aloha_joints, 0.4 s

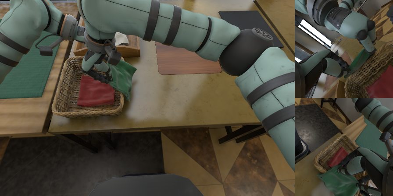R joints 96 21 -59 87 115 -102 25, 465 99 137, 0 -31 -95, 0 95 -31, 0, tips 12 31 105, 18 42 105, 3 43 105. L joints 65 49 -31 91 131 -85 -24, 553 99 137, 0 -30 -95, 0 95 -30, 0, tips 14 -30 105, 19 -42 106, 4 -42 105. Torso joints 144. Base. Head -3 46. Camera 206 -3 484, 48 -4 -88, -5 -100 1
[1.131, 0.856, -0.542, 1.582, 2.288, -1.481, -0.424, 0.00, 0.014, -0.030, 0.105, 0.019, -0.042, 0.106, 0.004, -0.042, 0.105, 1.680, 0.363, -1.026, 1.515, 2.001, -1.772, 0.429, 0.00, 0.012, 0.031, 0.105, 0.018, 0.042, 0.105, 0.003, 0.043, 0.105, 0.144, 0.000, 0.000, 0.000, -0.052, 0.801]

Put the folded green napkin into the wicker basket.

[1.074, 0.876, -0.517, 1.563, 2.317, -1.499, -0.491, 0.00, 0.014, -0.047, 0.099, 0.017, -0.033, 0.101, 0.004, -0.038, 0.103, 1.673, 0.286, -1.043, 1.434, 1.947, -1.741, 0.399, 0.00, 0.014, 0.047, 0.099, 0.016, 0.033, 0.101, 0.004, 0.038, 0.103, 0.144, 0.000, 0.000, 0.000, -0.051, 0.801]
